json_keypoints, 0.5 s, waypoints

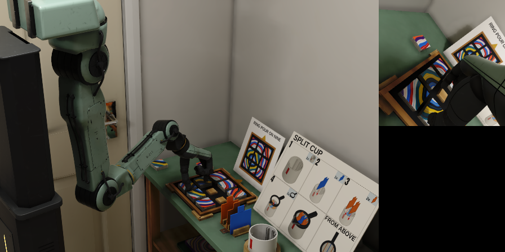R 543 102 855, 1 -19 -98, 100 7 -1, 40, tips 20 15 148, 20 96 150, 8 52 89, -13 48 79. Camera -564 -1308 1962, 54 71 -44, 80 -60 1
{"arm": {"points": [542.1, 124.1, 973.2, 513.2, 99.5, 855.5, 572.7, 103.9, 855.1], "thumb": [19.6, 15.2, 148.5], "index": [19.9, 95.6, 149.6], "middle": [7.8, 52.3, 88.7], "ring": [-13.3, 48.3, 79.1]}}

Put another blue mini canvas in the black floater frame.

{"arm": {"points": [597.4, 173.4, 981.7, 582.0, 146.1, 862.2, 626.4, 184.3, 862.1], "thumb": [19.6, 16.5, 148.7], "index": [19.7, 96.2, 149.4], "middle": [7.8, 52.3, 88.9], "ring": [-13.3, 48.5, 78.8]}}
